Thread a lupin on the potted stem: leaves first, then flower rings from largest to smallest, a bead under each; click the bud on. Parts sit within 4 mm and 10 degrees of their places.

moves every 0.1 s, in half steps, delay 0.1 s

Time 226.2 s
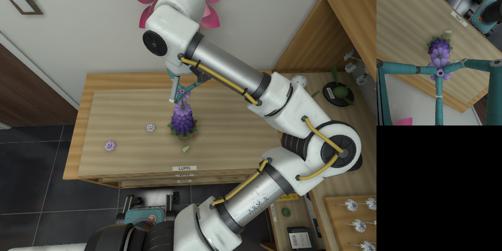C566 R497628334500600500401500485012t500489667i513508667m490506667e563580275

hold
hold
hold
R497514497e506504496
R497534497e511512493
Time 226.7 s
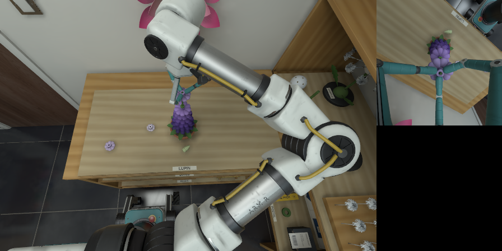C566 R497629334500600500401500485012t500489667i513508667m490506667e563580275

R499558497
R498574499
R498574499
R497562497
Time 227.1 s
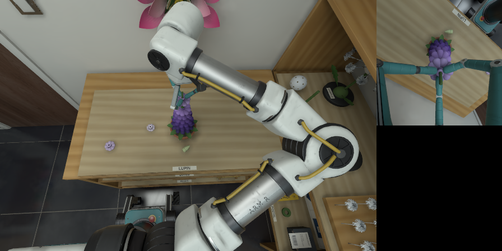C566 R497638334500600500401500485012t500489667i513508667m490506667e564583275

R497538497
hold
hold
hold
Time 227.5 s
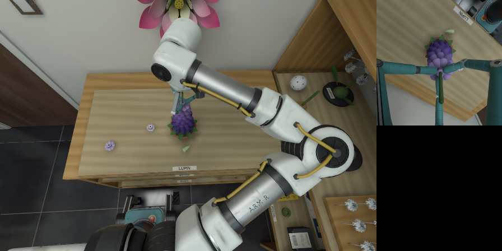C566 R497645334500600500401500485012t500489667i513508667m490506667e565586275

hold
R499484497i499499500m501500500
R499466497t500501500i499500500m501500500
R499434497t500499500i501501500m499500500e492476497
R497410497t500498500i501501500m498501500e486462497
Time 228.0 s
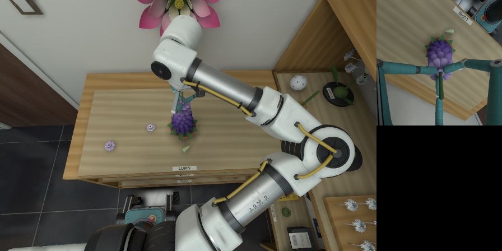C566 R497641334500600500401500485013t500489667i513508668m489506668e565585275

R496394499t500497500i502501500
R501392498t500496500i503501500m497502500
R519408500t500494500i503502499m495503499
R544432502i501501499
